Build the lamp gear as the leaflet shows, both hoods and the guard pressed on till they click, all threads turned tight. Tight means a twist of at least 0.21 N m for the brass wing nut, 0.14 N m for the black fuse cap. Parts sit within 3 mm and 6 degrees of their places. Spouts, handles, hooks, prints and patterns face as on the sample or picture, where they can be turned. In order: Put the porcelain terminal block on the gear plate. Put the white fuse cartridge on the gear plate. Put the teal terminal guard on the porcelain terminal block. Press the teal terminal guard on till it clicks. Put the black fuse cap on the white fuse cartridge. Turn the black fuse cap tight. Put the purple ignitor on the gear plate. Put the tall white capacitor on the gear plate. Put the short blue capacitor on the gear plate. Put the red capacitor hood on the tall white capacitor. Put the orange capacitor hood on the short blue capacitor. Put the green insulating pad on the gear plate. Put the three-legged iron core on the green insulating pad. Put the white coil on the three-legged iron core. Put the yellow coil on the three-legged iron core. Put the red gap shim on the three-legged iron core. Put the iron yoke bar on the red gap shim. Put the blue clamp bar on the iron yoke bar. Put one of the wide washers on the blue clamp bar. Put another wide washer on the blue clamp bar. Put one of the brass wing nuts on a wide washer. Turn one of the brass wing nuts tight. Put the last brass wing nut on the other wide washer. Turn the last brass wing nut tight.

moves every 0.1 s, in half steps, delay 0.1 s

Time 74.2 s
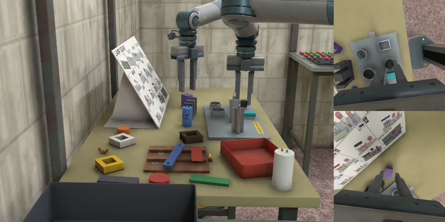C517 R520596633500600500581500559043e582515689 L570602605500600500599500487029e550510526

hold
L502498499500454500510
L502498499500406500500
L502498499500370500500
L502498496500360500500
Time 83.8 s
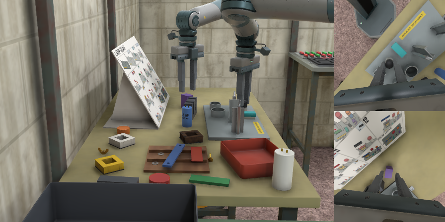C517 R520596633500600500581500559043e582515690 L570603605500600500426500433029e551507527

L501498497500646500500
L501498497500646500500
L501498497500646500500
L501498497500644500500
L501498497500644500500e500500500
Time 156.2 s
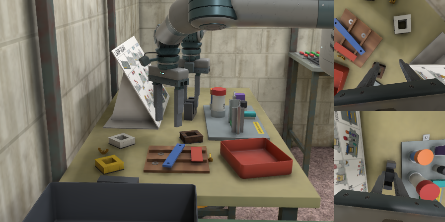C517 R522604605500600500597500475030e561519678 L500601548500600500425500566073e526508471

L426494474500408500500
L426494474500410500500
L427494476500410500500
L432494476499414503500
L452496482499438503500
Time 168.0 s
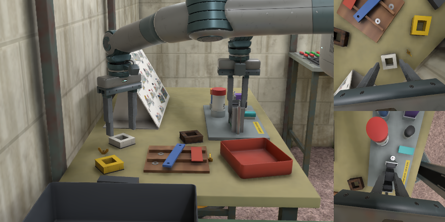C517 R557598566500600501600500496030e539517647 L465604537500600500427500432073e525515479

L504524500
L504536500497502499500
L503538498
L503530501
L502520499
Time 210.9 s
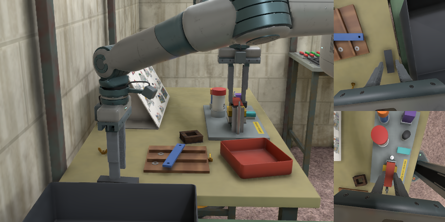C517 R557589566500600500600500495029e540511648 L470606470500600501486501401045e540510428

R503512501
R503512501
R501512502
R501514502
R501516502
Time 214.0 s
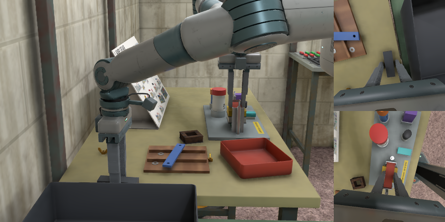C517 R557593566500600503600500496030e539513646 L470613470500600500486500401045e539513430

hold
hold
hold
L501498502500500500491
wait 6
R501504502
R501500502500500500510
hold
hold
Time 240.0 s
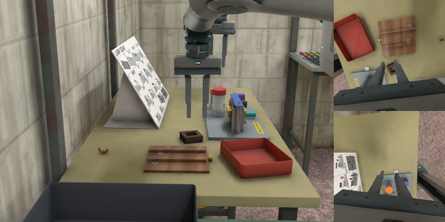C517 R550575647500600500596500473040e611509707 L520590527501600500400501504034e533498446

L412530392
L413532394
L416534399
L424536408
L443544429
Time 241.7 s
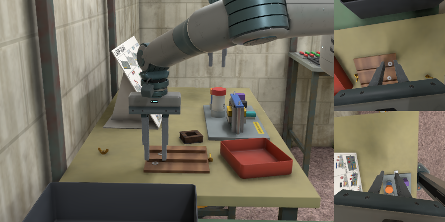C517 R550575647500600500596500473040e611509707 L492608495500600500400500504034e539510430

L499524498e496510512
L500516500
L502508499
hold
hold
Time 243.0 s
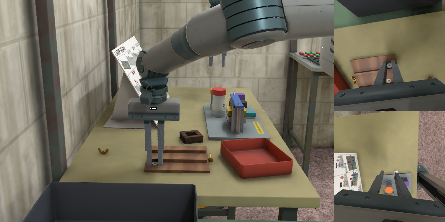C517 R550575647500600500596500473040e611509707 L492612495500600500400500505017e538512431

L499478491
L502462496
L514448508501506502500
L527440521500514500500
L545444536500526500500
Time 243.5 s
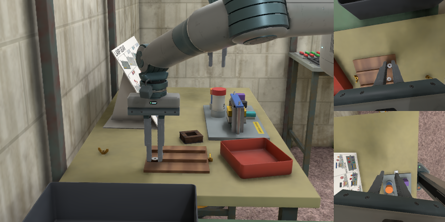C517 R550575647500600500596500473040e611509707 L492607494500600500400500505017e539509429

L560450550500536500500
L574456561502542499500
L580456566502546499500
L583458569502548499500e486470534
L584460571499548498500
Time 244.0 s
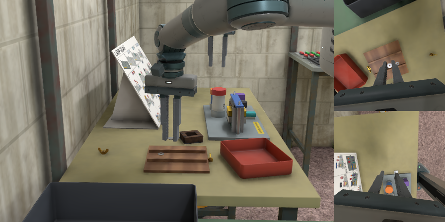C517 R550575647500600500596500473040e611509707 L504597505499600501404499530017e539503431

L583462569499548498500
L584464571499548498500
L583464569502548499500
L583462569502548499500
L585462568502548499500
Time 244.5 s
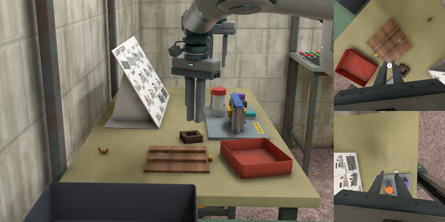C517 R550575647500600500596500473040e611509707 L523588522500600500423500564017e535496442

L585462568500548500500
L584464571500548500500e480472575
L584466571500548500500e481472577
L583468569500548500500e483472580
L581472565501548497500e486480581
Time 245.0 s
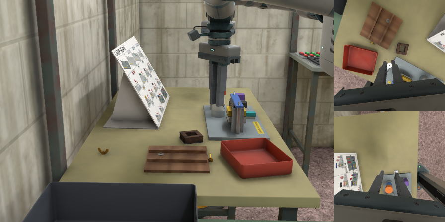C517 R550575647500600500596500473040e611509707 L538581535499600500447499585017e531491453

L573476559502542499500
L563486551502536499500
L549504538500528500500
L534520526500520500500
L520528514
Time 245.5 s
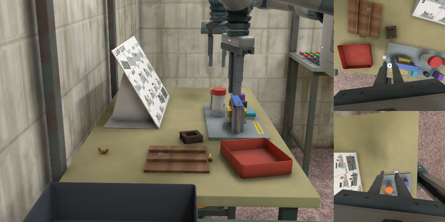C517 R550575647500600500596500473040e610509707 L552578548500600500474500596017e529488469

L510526505
L504518500
hold
hold
hold
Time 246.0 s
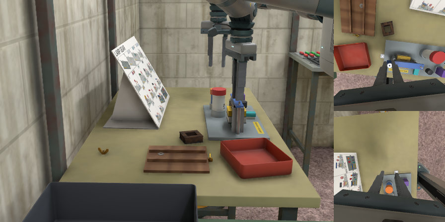C517 R550575647500600500596500473040e610509707 L555582550500600500478500598017e527492473

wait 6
L502500499
L502504499
L502510499
L503512498
L503514498
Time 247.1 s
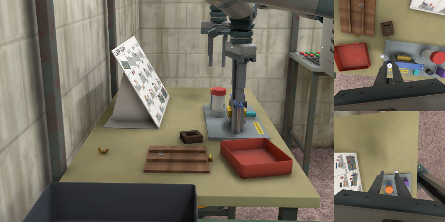C517 R550575647500600500596500473040e610509707 L555584550500600500478500598017e527492473

L503514498
L503514498
L502512499
L503510498499500498500
hold
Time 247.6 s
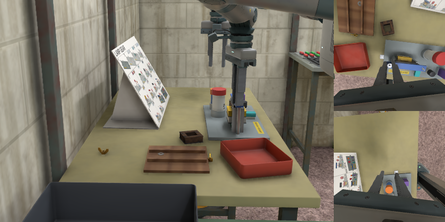C517 R550575647500600500596500473040e610509707 L555587550500600500478500598017e527495473

hold
L502500499500500500511
L501496497
L501482497
L497468495500498500500
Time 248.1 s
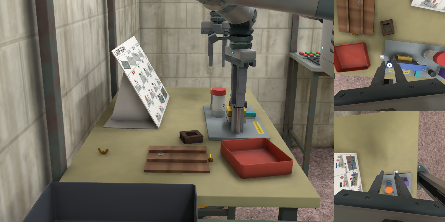C517 R550575647500600500596500473040e610509707 L555587550500600500478500598028e527495474

L485464486500490500500
L469472476500478500500e508478463
L446490460500464500500e509492445
L424506448501450502505e511504428
L407522435500440500500e512520418
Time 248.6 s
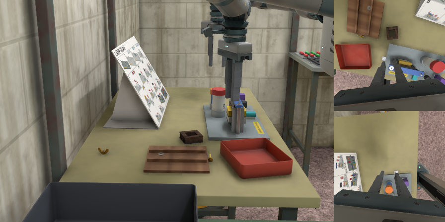C517 R550575647500600500596500473040e610509707 L547582545500600500461500592030e529491465

L394530428500432500500e514526415
L389534424500430500500e515528421
L388536423501428502500
L388536423499428503500
L388538423499428503500
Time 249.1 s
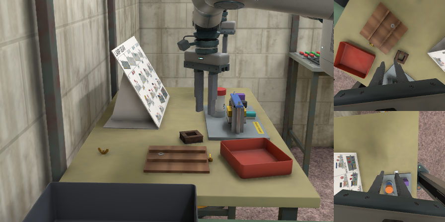C517 R550575647500600500596500473040e611509707 L526589531501600500424500566033e531496451

L386538424499428503500
L389540424501430502500
L399542430500436500500e508528474
L412544439501444502500
L435548455499458503500
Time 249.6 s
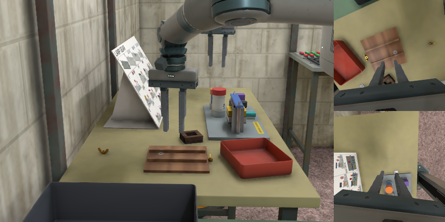C517 R550575647500600500596500473040e611509707 L503597516501600501402501521033e534503441

L459552471499472503500
L481546484
L493536492
hold
L502508499
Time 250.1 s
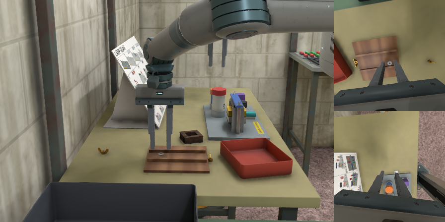C517 R550575647500600500596500473040e611509707 L495607511500600500400500505033e534509440

hold
hold
hold
L501510497
L501522497500498500500
L502526496
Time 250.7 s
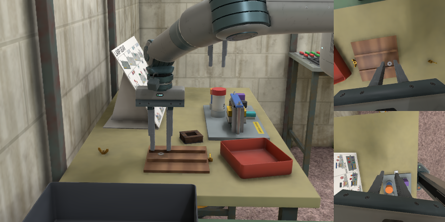C517 R550575647500600500596500473040e611509707 L495608511500600500400500505033e534510441

L503520498
L503510498
hold
hold
L502500499500500500476
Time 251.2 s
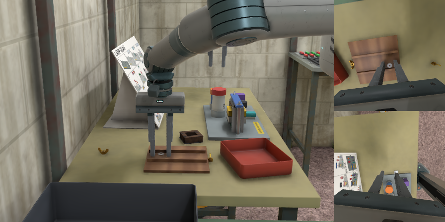C517 R550575647500600500596500473040e611509707 L495612511500600500400500504033e534512441

hold
hold
hold
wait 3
L501496495
L499492491
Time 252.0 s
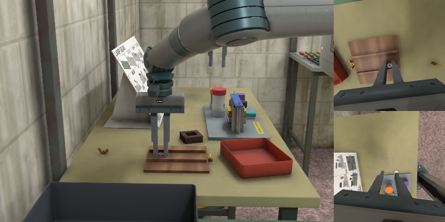C517 R550575647500600500596500473040e611509707 L495612511500600500400500504017e533512441

L499478491
L502464496500502500500
L514454512500510500500
L529452529500522500500
L549454554500532500500
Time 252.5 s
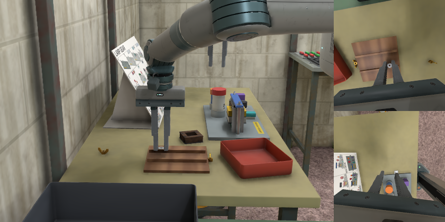C517 R550575647500600500596500473040e611509707 L497605512500600500400500509017e534508440

L565458573500540500500e486470539
L576460587500546500500
L582462593500548500500
L584462594500550500500
L584462594502550499500
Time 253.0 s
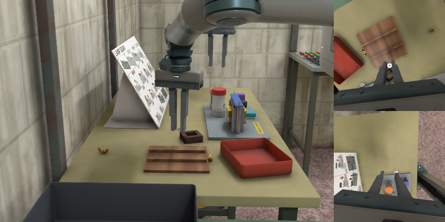C517 R550575647500600500596500473040e611509707 L510598527499600500407500537017e531503448

L584462594501550497500
L584464594501550497500e483476585
L586462596500550500500
L586462596500550500500
L586462596500550500500
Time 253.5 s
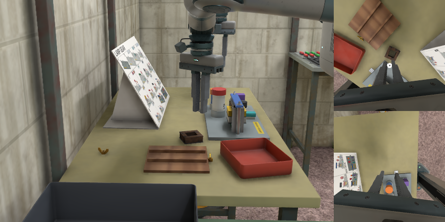C517 R550575647500600500596500473040e611509707 L527590548500600500426500568017e527498465

L584462594502550499500
L584462594502550499500
L583464592502548499500
L582466590500546500500
L577470585500544500500e511484600
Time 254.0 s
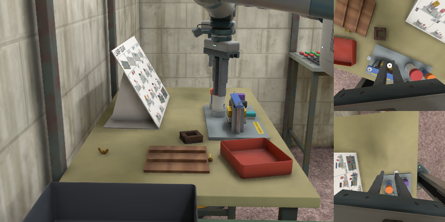C517 R550575647500600500596500473040e610509707 L544583568500600500455500589017e526494486

L567482572500538500500
L552494555502530499500
L534508533502520499500
L516516516
hold
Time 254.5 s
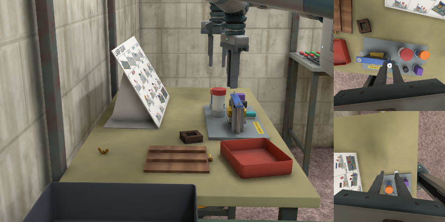C517 R550575647500600500596500473040e610508707 L556581582500600500478500597017e528493504

L502508499
hold
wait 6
L503498498
L505500497
L505504497
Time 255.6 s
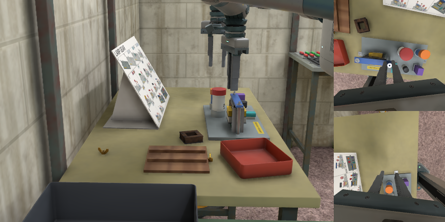C517 R550575647500600500596500473040e610509707 L556583582500600500478500598017e528494504

L503508498
L502510496
L501512497
L502512496
L502512499
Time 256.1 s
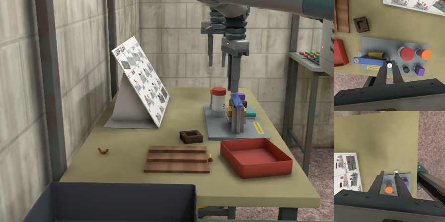C517 R550575647500600500596500473040e610509707 L556584582500600500478500598017e528495504

L503512498
L502510499
hold
hold
hold
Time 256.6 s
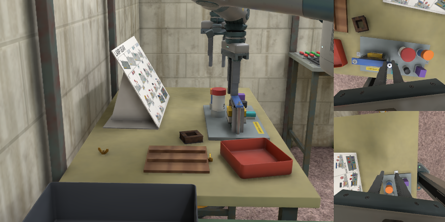C517 R550575647500600500596500473040e610508707 L556587582500600500478500598017e528497504

hold
L503500498500500500511
hold
L502498496
L501488497
L500474496500498500500
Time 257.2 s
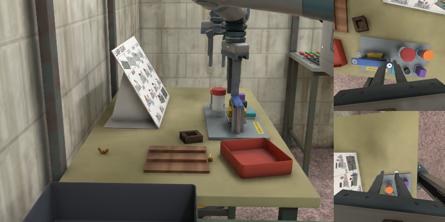C517 R550575647500600500596500473040e610509707 L556587582500600500478500598028e528497505

L486464488500488500500
L468466477500476500500
L442478462500458500500
L420494448500442500500
L401504436501430502500e492498425
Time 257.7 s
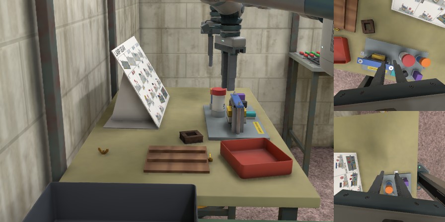C517 R550575647500600500596500473040e610508707 L548582577500600500458500591028e527494496

L392510429501422502500e494502420
L387512428501418502500e496504423
L387516425500418500500
L386516426500418500500
L386518426500418500500
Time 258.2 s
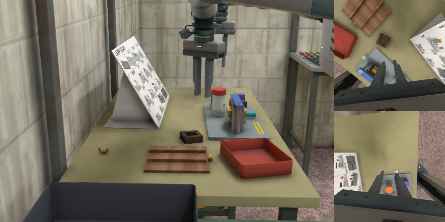C517 R550575647500600500596500473040e610509707 L524585562500600500415500553028e526495479

L386518426498416501500
L386520426499416503500
L386520426499418503500
L386518426501418502500
L386518426501418502500e500520477
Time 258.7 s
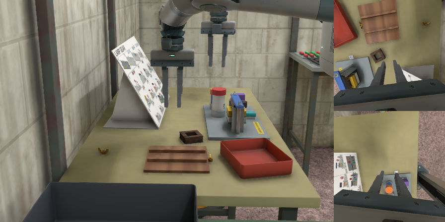C517 R550575647500600500596500473040e611509707 L502589549500600500400500501028e527498471

L386518426499416503500e501516486
L386520426499418503500
L386520426499418503500
L386522426500418500500
L387524428500418500500
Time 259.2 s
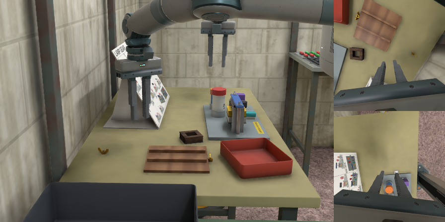C517 R550575647500600500596500473040e611509707 L475594532501600500421501439028e526504467

L392526432499422503500
L402530438499428503500
L422536449499444503500
L448544464499460503500
L472542480499478503500
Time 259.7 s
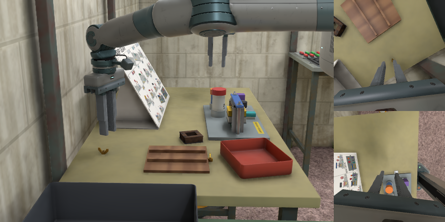C517 R550575647500600500596500473040e611509707 L456601520501600500459501409028e525513474

L488536491
L496522498
hold
hold
hold
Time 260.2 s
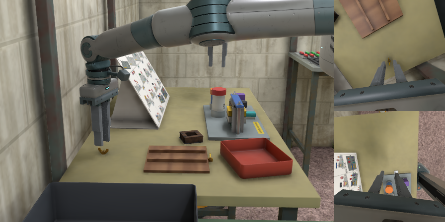C517 R550575647500600500596500473040e611509707 L454606519500600500463500407028e525517476

L503510498500496500500
L503522498500494500500
L503532498
L502534499
L503530498
L503520498
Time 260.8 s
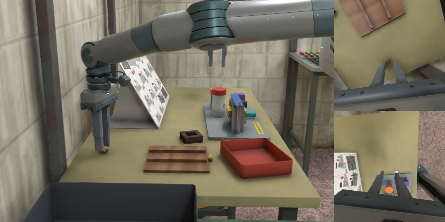C517 R550575647500600500596500473040e611509707 L454611519500600500465500406028e525520477

L503508498501500502500
hold
L503500498
hold
hold
